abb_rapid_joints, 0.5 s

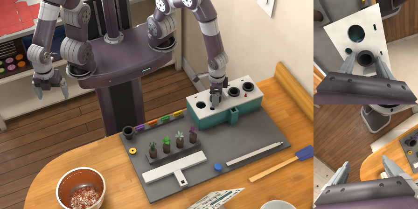R joints 50 -17 13 140 0 44 -25, 182 -334 261, 0 0 -100, 42 91 0, 94. L joints 20 19 25 116 -2 20 42, 357 302 118, 1 2 -100, -87 49 0, 59. Torso joints 829. Base. Camera 1378 -324 1519, -60 21 -77, 38 92 -5
T_ROB_R: MoveAbsJ [50.0,-17.3,12.9,140.3,-0.1,43.8,-25.1], vmax, fine, tool0;
T_ROB_R: g_MoveTo 94.0;
T_ROB_L: MoveAbsJ [20.4,19.1,24.6,115.6,-2.1,20.0,42.0], vmax, fine, tool0;
T_ROB_L: g_MoveTo 58.7;
Set_torso [829.0];
Set_base [0.0,0.0,0.0];

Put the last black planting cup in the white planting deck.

T_ROB_R: MoveAbsJ [50.0,-17.3,12.9,140.3,-0.1,43.8,-25.2], vmax, fine, tool0;
T_ROB_L: MoveAbsJ [16.7,15.0,23.5,118.2,-2.1,22.7,45.7], vmax, fine, tool0;
T_ROB_L: g_MoveTo 61.7;
Set_base [-0.1,-0.1,0.0];
